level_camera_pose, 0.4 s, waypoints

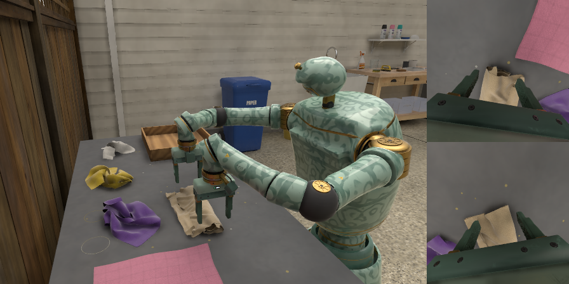R -95 503 1025, 1 100 -1, 95 -1 32, 77. L 1 500 763, 0 100 0, -95 0 -32, 77. Base. Camera 563, 0 33 94, 100 0 0
R476626506501600499595499532077 L500625441500600500405500468077 B500500500

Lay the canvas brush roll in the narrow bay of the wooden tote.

R477635503501600500595499533077 L500635443499600499405499468077
